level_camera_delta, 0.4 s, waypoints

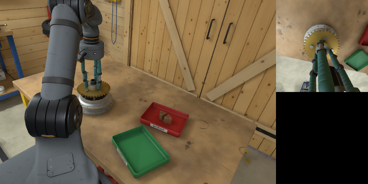R -172 461 765, -1 100 0, 92 1 39, 51. Camera 1443, 4 54 84, 100 -8 0

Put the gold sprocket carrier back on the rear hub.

R499506499500500500491
